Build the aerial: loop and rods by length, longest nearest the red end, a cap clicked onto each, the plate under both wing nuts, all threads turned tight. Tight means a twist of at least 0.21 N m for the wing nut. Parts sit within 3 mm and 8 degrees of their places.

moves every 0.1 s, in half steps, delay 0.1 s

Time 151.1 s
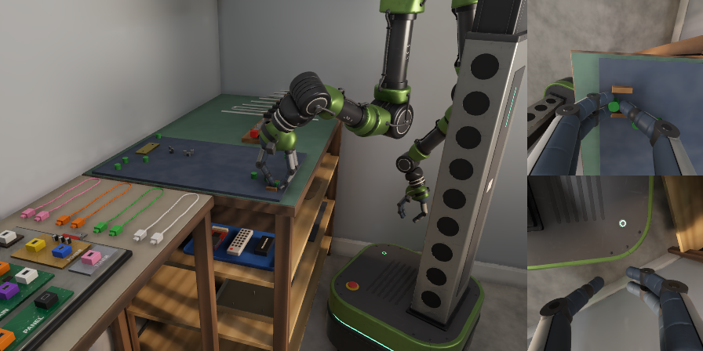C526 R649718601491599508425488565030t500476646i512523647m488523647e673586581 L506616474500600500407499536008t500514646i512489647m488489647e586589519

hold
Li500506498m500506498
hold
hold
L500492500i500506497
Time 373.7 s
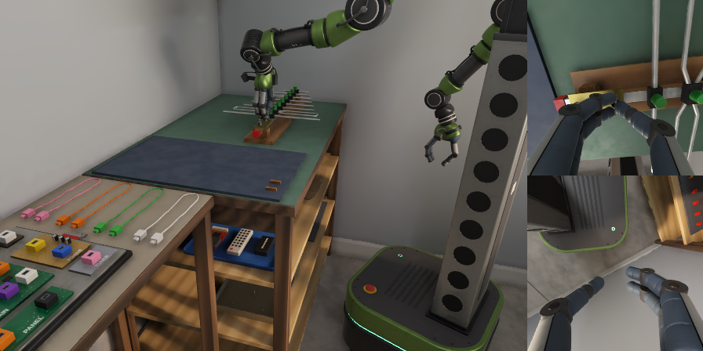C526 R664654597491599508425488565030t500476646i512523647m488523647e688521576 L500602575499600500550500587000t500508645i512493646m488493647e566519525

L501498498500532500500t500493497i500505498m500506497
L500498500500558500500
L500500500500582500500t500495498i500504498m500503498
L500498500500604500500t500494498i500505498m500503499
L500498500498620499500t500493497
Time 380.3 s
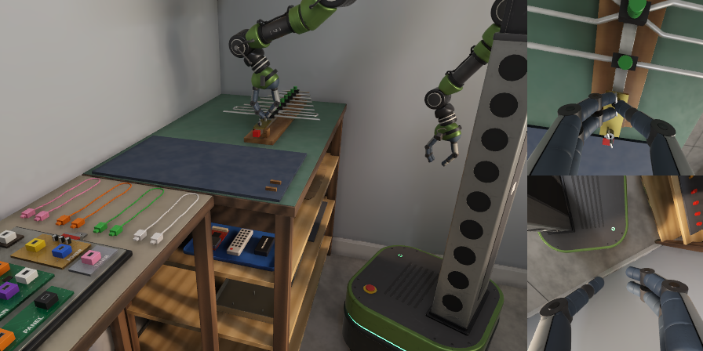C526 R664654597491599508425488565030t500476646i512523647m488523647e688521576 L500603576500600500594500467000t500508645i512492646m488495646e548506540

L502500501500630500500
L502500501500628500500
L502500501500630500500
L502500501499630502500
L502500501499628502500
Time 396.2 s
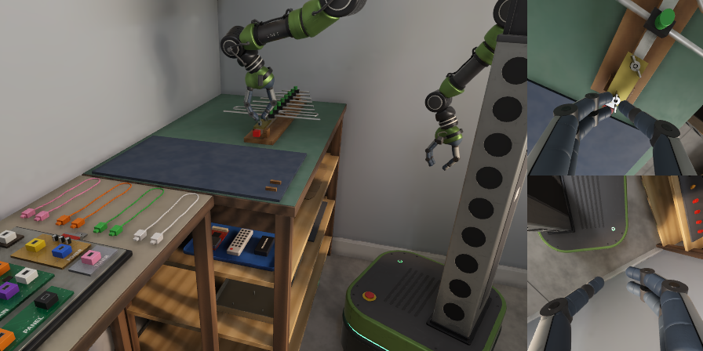C526 R661654588491599508425488565030t500476646i512523647m488523647e685521566 L496600562500600500600500508008t500513645i512488647m488488647e549510524

L502504501t500495500i500505500m500506500
Lt500495500i500505500m500505500
Lt500498499i500501499m500502499
Lt500495497i500503498m500504497
L502500499500502500500t500492496i500505497m500506497
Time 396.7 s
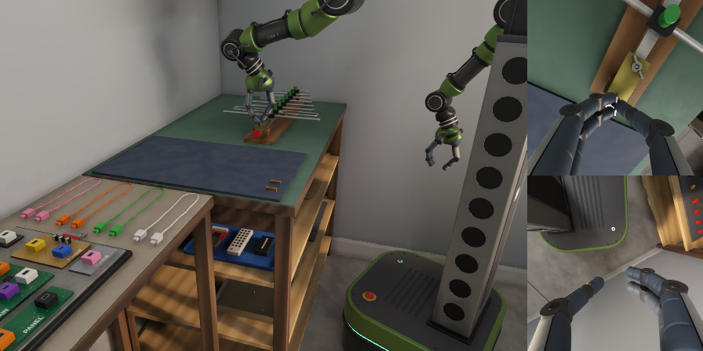C526 R661654587491599508425488565030t500476646i512523647m488523647e685521566 L496601562500600500600500508000t500509646i512493647m488493647e548510524

L502500499500514500500t500493496m500506497
L502498501500530500500t500493497i500506498m500507498
L502498501502554501500
L502498501500576500500t500494498i500506498m500505498
L502498501500596500500t500495498i500506498m500503499
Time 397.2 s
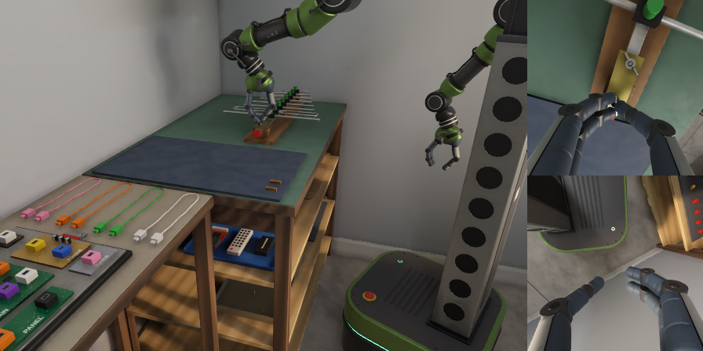C526 R661654587491599508425488565030t500476646i512523647m488523647e685521566 L496602562500600500599500485000t500508645i512492647m488495646e547509526

L502498501500610500500t500494497i500506497m500503498
L502498501500616500500t500492497i500507497
L504498501498618499500m500504498
L504498501498618501500
L504500501499618502500
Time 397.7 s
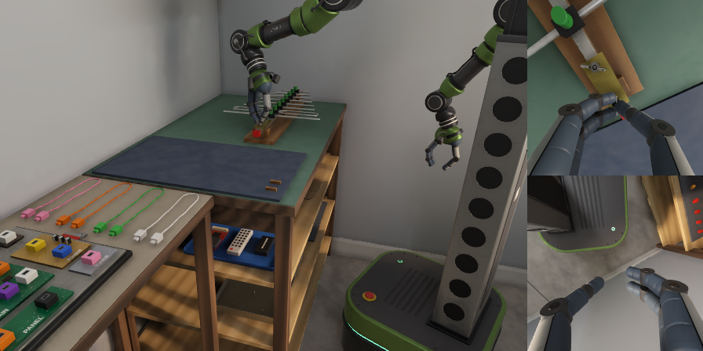C526 R661654588491599508425488565030t500476646i512523647m488523647e685521566 L496602562500600501553500415000t500508645i512493646m488495646e549508531

L502500501499618502500
L502500501499618502500
L502498501499610502500
L502498501500598500500
L502498501500576500500
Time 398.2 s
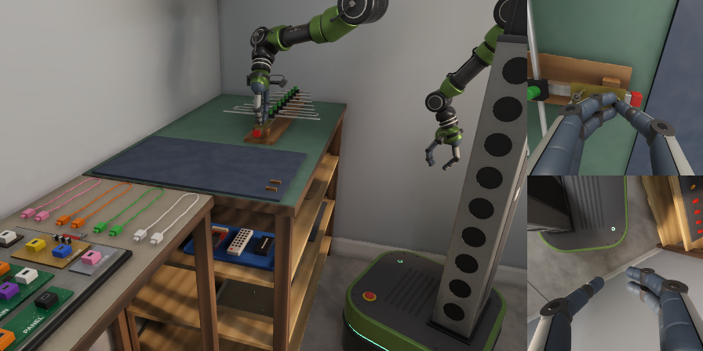C526 R661654587491599508425488565030t500476646i512523647m488523647e685521566 L497602562500600500468500405000t500508645i512493646m488495646e562515527

L502498501501556502500t500494497i500505498m500502499
L502498499501532502500t500498499i500502499m500501499
Lt500501500i500499500m500499500
L500488500500494500500t500502500i500498500m500498500
L500476500500478500500t500503500i500497500m500496500
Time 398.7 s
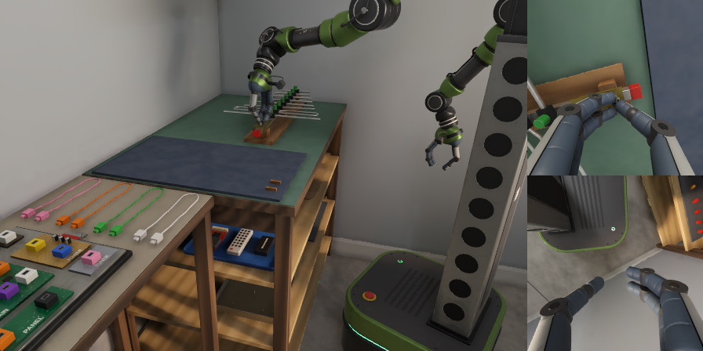C526 R661654587491599508425488565030t500476646i512523647m488523647e685521566 L497602562500600500439500421000t500510645i512491647m488494646e569519522

L500472500500454500500t500503500i500497500
L502480499500430500500t500502500i500498500m500496500
L501486498500404500500
L501492498500386500500m500498501
L499496498501376498500m500498501
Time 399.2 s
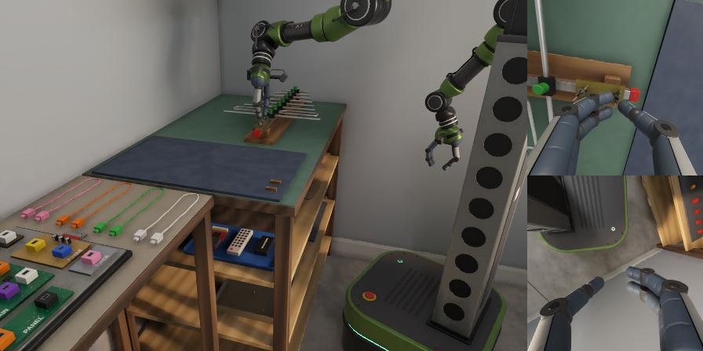C526 R661654588491599508425488565030t500476646i512523647m488523647e685521566 L496597563500600501484500401006t500513645i512489647m488490646e564516526

L499498498501372498500
L499498498501372498500
L499496496499372498500i500499500
L501496496499372498500
L501498496500372500500
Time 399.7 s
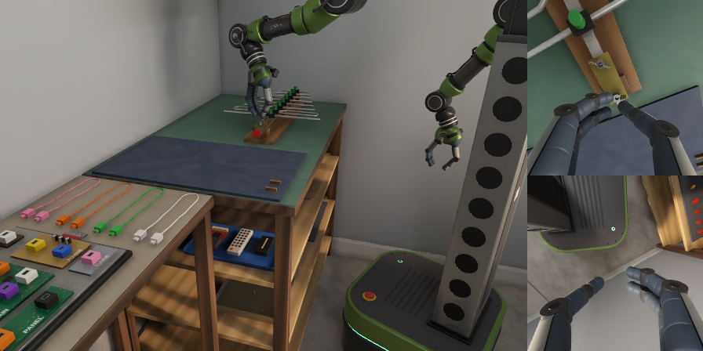C526 R661654588491599508425488565030t500476646i512523647m488523647e685521566 L496597563500600500574500433007t500513645i512488647m488488647e551509530

L501498496500372500500
L502498494501372498500
L501498496501372498500
L503498497502374501500
L505498497502382501500
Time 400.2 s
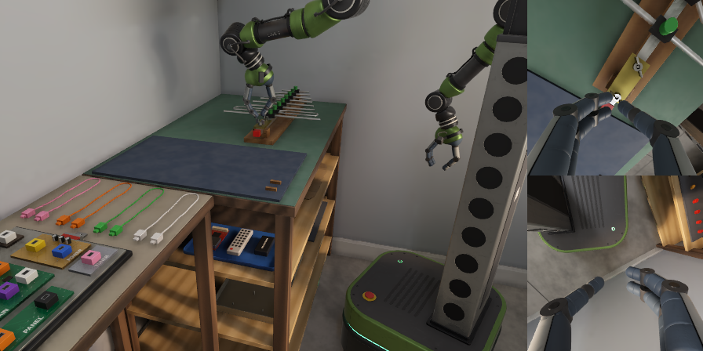C526 R661654587491599508425488565030t500476646i512523647m488523647e685521566 L496597562500600500597500526008t500513645i512488647m488488647e551512522

L505498497502394501500
L504498499502418499500
L504498499501440498500
L502498499500466500500
L501500498
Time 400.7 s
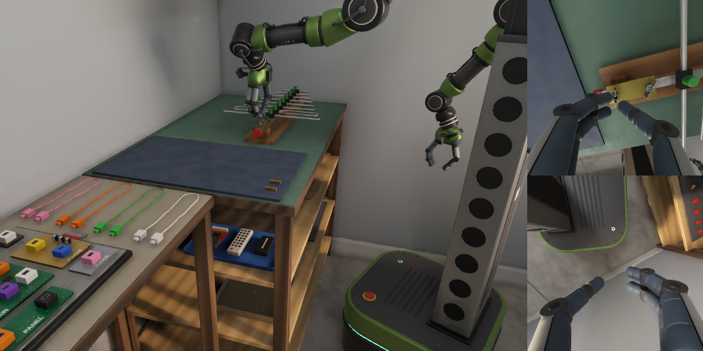C526 R661654587491599508425488565030t500476646i512523647m488523647e685521566 L496597562501600500558499581008t500513645i512488647m488488647e561518514

hold
hold
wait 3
L502502499500496500500
L502506501500490500500
L502512501500486500500
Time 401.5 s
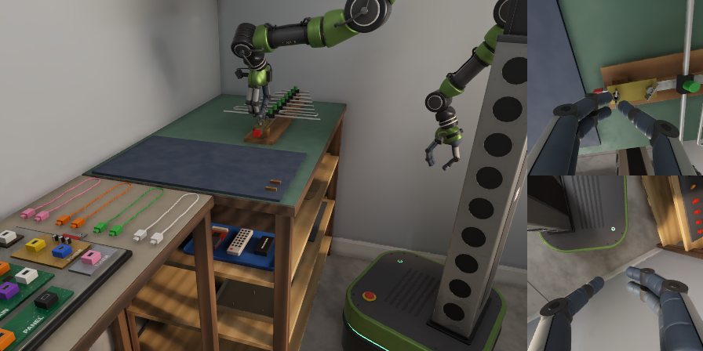C526 R661654587491599508425488565030t500476646i512523647m488523647e685521566 L496597562500600500555500584008t500513645i512488647m488488647e563519514

L502518501500486500500
L502520499
L502518499t500496500i500504500m500504500
L502510499t500495500i500505500m500505500
L502506501i500505500m500506500
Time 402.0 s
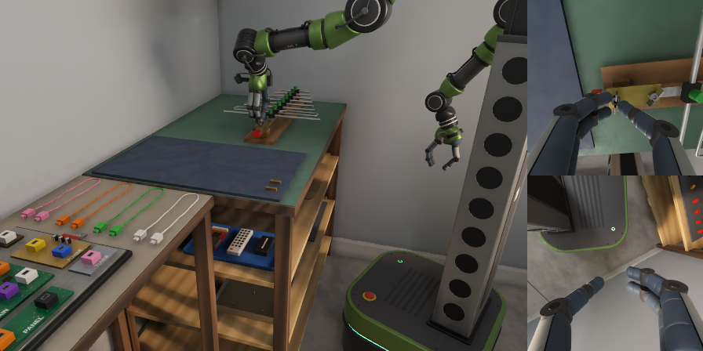C526 R661654587491599508425488565030t500476646i512523647m488523647e685521566 L496601562500600500548500588006t500512645i512488647m488489647e563519514

Li500505500m500505500
L501500498499502502500t500498499i500501499m500502499
L501500498500514500500t500495498i500503498m500504498
L500500500500532500500t500492496i500505497m500506496
L500500500500560500500
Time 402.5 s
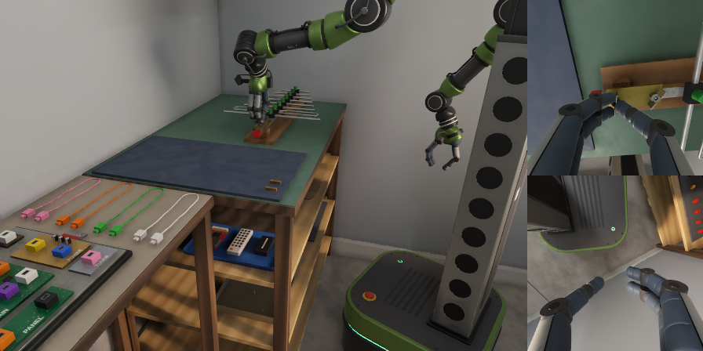C526 R661654587491599508425488565030t500476646i512523647m488523647e685521566 L496602562500600500550500587000t500509645i512493646m488493647e562519514

L500500500500582500500t500492497i500506498m500505498
L500498500500604500500i500507497
L500498500500618500500
L499498502500626500500
L499500502500630500500
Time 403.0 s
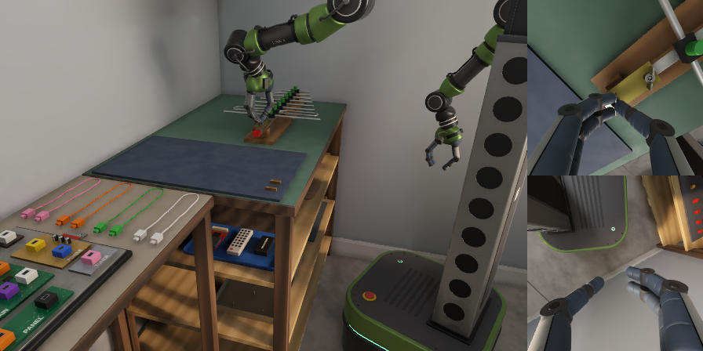C526 R661654588491599508425488565030t500476646i512523647m488523647e685521566 L496602562500600500592500539000t500508645i512492646m488494646e552513520

L501500502500630500500
L501500502498630499500
L501500502498630501500
L501500502498630501500
L501500502499630502500
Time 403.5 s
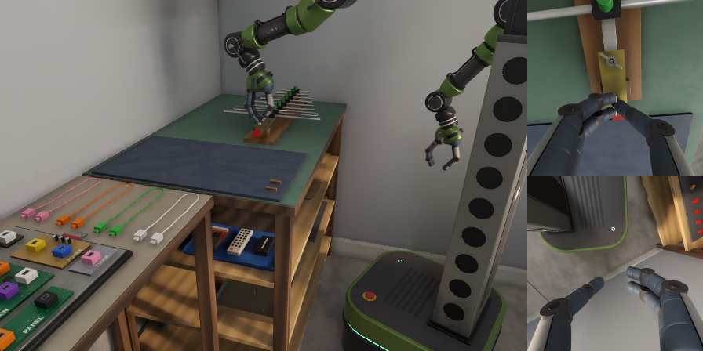C526 R661654587491599508425488565030t500476646i512523647m488523647e685521566 L496602562500600500582500443000t500508645i512493646m488494646e546506531

L501500502500630500500
L502500501500630500500
L502500501499628502500
L504500501499620502500
L504500501499608502500
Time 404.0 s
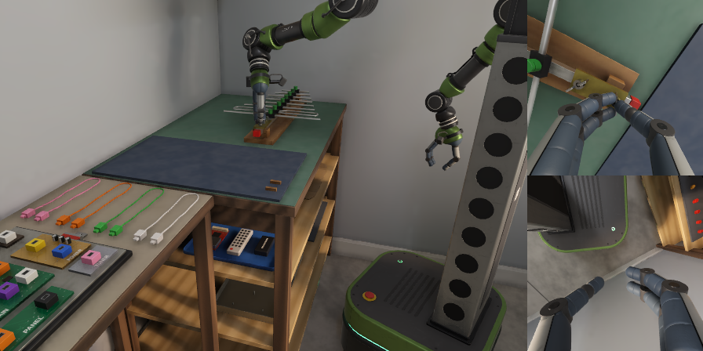C526 R661654587491599508425488565030t500476646i512523647m488523647e685521566 L496602562501600501497501400000t500508645i512493646m488494646e558513529

L502498501499584502500
L502498501499560502500t500494497i500505498m500503498
L502498501501536502500t500498499i500502499m500501499
Lt500501500i500499500m500499500
L502488501501496502500t500502500i500498500m500498500
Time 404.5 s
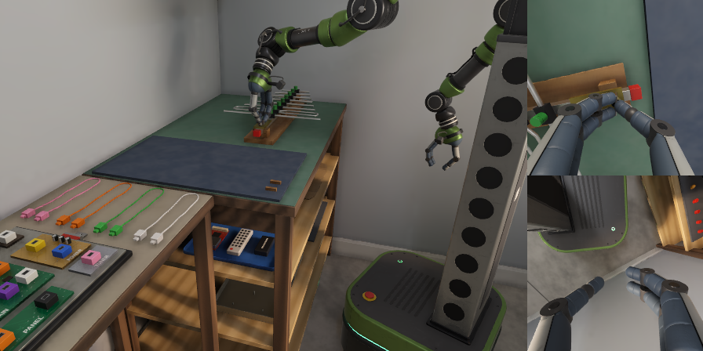C526 R661654588491599508425488565030t500476646i512523647m488523647e685521566 L497602563500600500440500420000t500508645i512492646m488494646e568519523

L500476500500478500500t500503500i500497500m500496500
L500472500500454500500i500497500
L501478498500428500500t500502500i500498500m500497500
L501488498500402500500m500498500
L499492498500384500500t500501500i500499500
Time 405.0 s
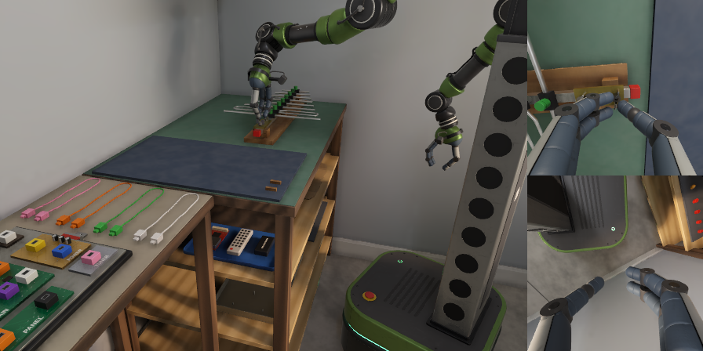C526 R661654588491599508425488565030t500476646i512523647m488523647e685521566 L497598563500600500460500408005t500512645i512489646m488490646e566518524

L499496498501374498500
L499496498501372498500
L501496498501370498500m500499500
L501496496501370498500
L501498496501370498500
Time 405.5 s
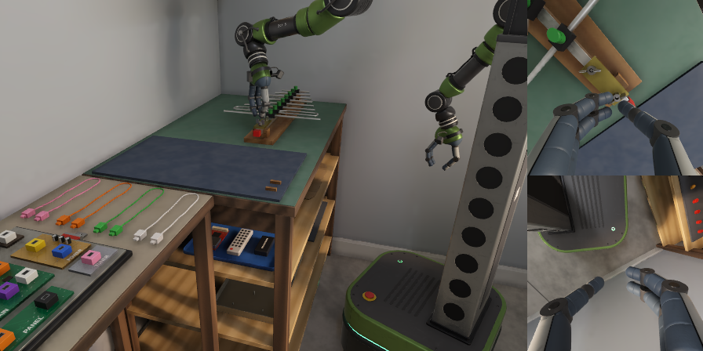C526 R661654588491599508425488565030t500476646i512523647m488523647e685521566 L496597563499600501552501414007t500513645i512488646m488489646e552510530

L500498494501370498500
L499498496500370500500
L501498496500370500500
L503498497501370498500
L503498497502372499500
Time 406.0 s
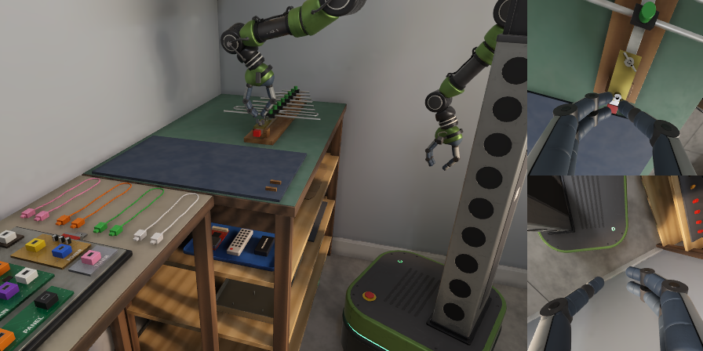C526 R661654587491599508425488565030t500476646i512523647m488523647e685521566 L496597562499600500600501499007t500513645i512488646m488488646e550511524

L505498497502380499500
L505498497502394499500
L504498499500416500500
L504498499500440500500
L502500499502466501500
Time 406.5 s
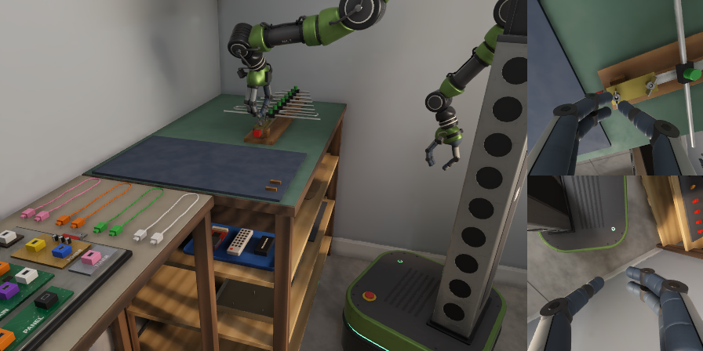C526 R661654587491599508425488565030t500476646i512523647m488523647e685521566 L496597562500600500564500577007t500513645i512488646m488488646e560518515

hold
hold
hold
L502508501498504501500
L502518501498506501500
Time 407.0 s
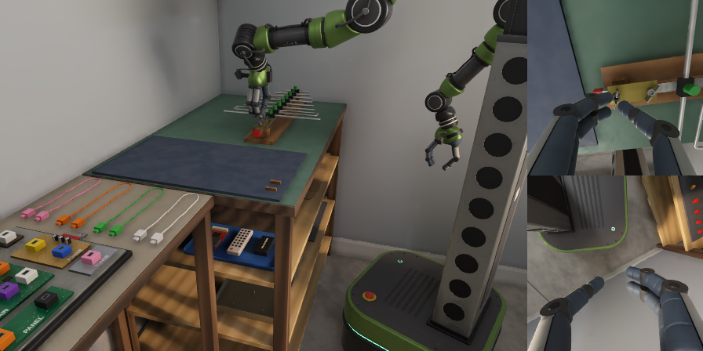C526 R661654588491599508425488565030t500476646i512523647m488523647e685521566 L496597562500600501552499586007t500513645i512488646m488488646e563519513

L501524502
L502520501t500496500i500504500m500503500
L502512501
Lt500496500i500504500m500504500
Li500505500m500504500
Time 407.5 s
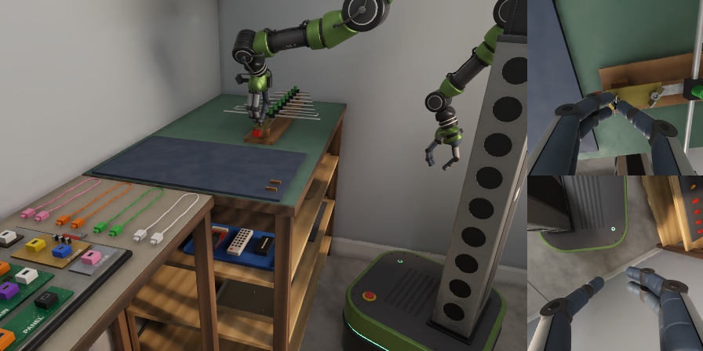C526 R661654588491599508425488565030t500476646i512523647m488523647e685521566 L496602562500600499554501584003t500510645i512490646m488490646e562518514

L501500498500504500500t500501500m500504500
L501500498500516500500i500499500m500504500
L501500498500532500500t500496499i500502499m500501500
L502500501500558500500t500492497i500504498m500501499
L502500501500580500500t500490496i500507497m500504497
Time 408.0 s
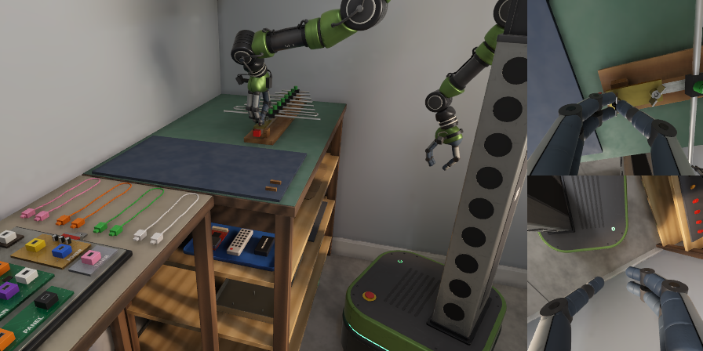C526 R661654587491599508425488565030t500476646i512523647m488523647e685521566 L496602562499600500561501579000t500510645i512492647m488494647e560517515

L500500500498602499500
L500498500498614499500i500508497
L500498500498622499500
L500498500499626498500m500503499
L500498500499626498500
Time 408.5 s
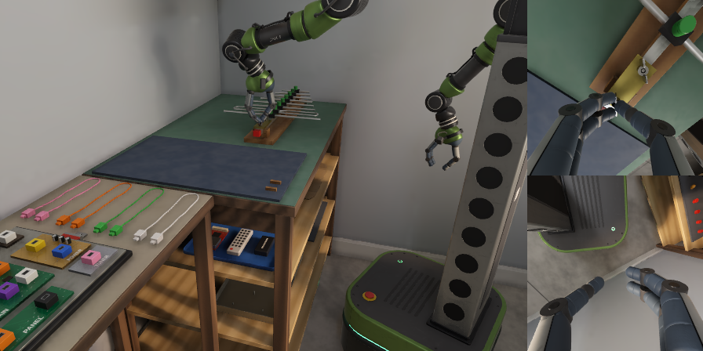C526 R661654588491599508425488565030t500476646i512523647m488523647e685521567 L496602563499600500599501514000t500508645i512493647m488494645e549510524

L500498500498626499500
L502500501498626499500
L502500501499626502500
L502500501500626500500
L502500501499626502500
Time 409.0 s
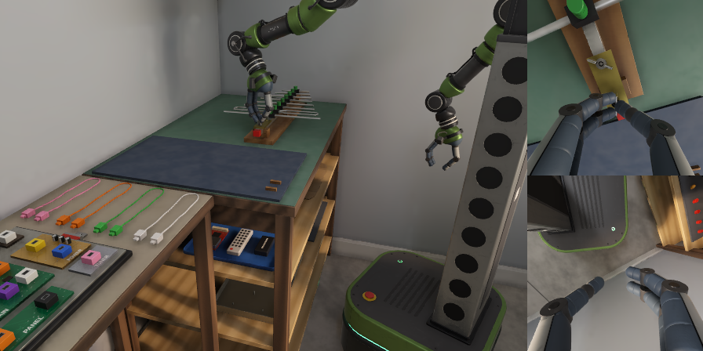C526 R661654588491599508425488565030t500476646i512523647m488523647e685521566 L496602563500600500567500426000t500508645i512493647m488494646e548507532

L502500501498626501500
L502500501498626501500
L500498500499618502500
L500498500499604502500
L500498500499582502500
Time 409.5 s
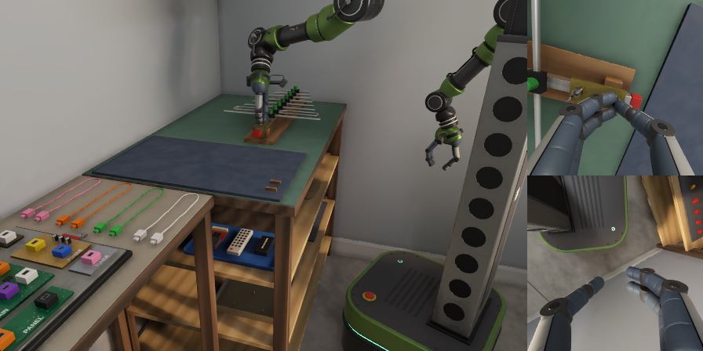C526 R661654587491599508425488565030t500476646i512523647m488523647e685521566 L497602563501600500477500403000t500508645i512493647m488494645e561515528

L500498500499558502500t500494498i500506498m500502499
L500498500501534502500t500498499i500502499m500501499
Lt500501500i500499500m500499500
L502488501502496501500t500502500i500498500m500498500
L502478501500478500500t500503500i500497500m500496500
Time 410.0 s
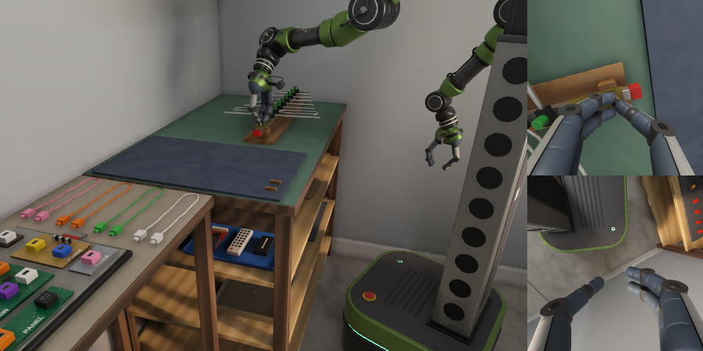C526 R661654587491599508425488565030t500476646i512523647m488523647e685521566 L497602563500600499438499421000t500509645i512492647m488494645e568519522

L500474500500452500500m500497500
L501478498500428500500i500497500
L500486500500404500500t500501500m500498501
L501492498500386500500t500501500m500498501
L501496498500374500500m500498501
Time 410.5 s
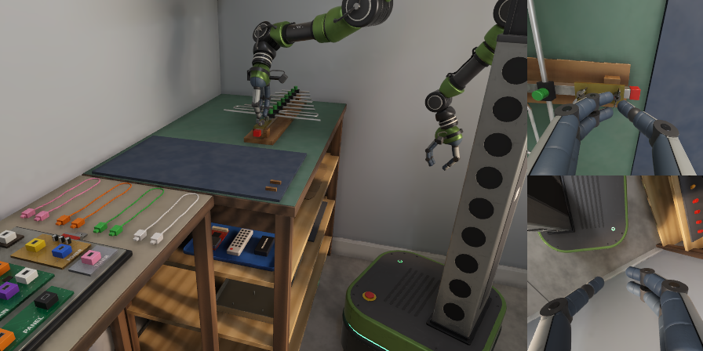C526 R661654588491599508425488565030t500476646i512523647m488523647e685521566 L496598563499600500475500403006t500512645i512488647m488490646e563516526

L499496498500370500500
L499496496500370500500
L499496496501372498500m500499500
L501498496501372498500
L501498496502370501500
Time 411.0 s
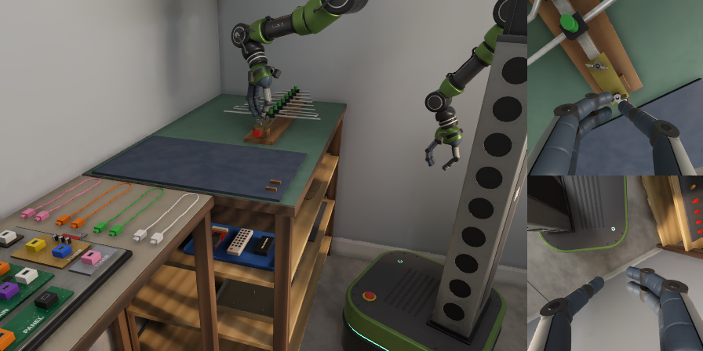C526 R661654588491599508425488565030t500476646i512523647m488523647e685521566 L496597563499600500567500426008t500513645i512488647m488489647e550509530

L501498496502370501500
L501498496502370501500
L501498496502370499500
L503498497502372499500
L505498497502382499500
